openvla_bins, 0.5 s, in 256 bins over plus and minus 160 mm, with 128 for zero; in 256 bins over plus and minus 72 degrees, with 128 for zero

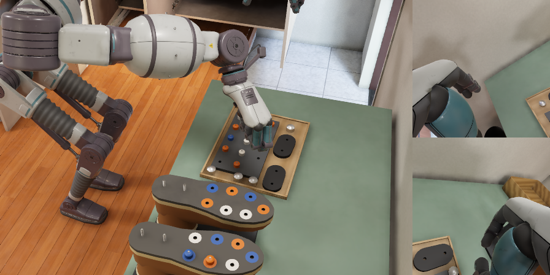R 120 13 1282, 1 73 68, 42 62 -66, 9, tips 24 37 133, 26 80 135, 9 54 93. L 187 -385 1432, 0 73 69, -97 -18 19, 119, tips 22 14 152, 30 -130 154, 6 -130 154. Base. Camera 1052, 0 -73 -69

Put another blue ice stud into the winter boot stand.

152 123 220 128 128 128 20 128 128 128 128 128 128 128 128 128 128 128 128 128 128 128 255 128 128 128 128 128 128 128 128 128 128 128 128
